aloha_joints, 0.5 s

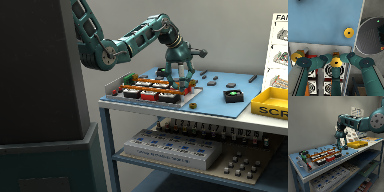R joints 39 18 86 -10 -66 -165, 431 -313 955, -1 0 -100, -60 80 0, 19, tips 0 -18 152, 16 9 153, -16 9 152. Torso joints 834. Base. Camera -955 -338 1444, 93 11 -35, 8 -99 -11
[0.689, 0.320, 1.502, -0.176, -1.150, -2.884, 0.13, 0.000, -0.018, 0.152, 0.016, 0.009, 0.153, -0.016, 0.009, 0.152, 0.834, 0.000, 0.000, 0.000]

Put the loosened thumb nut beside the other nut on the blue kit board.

[0.691, 0.324, 1.498, -0.170, -1.150, -2.892, 0.03, 0.000, -0.004, 0.146, -0.001, -0.003, 0.143, -0.001, 0.000, 0.144, 0.834, 0.000, 0.000, 0.000]
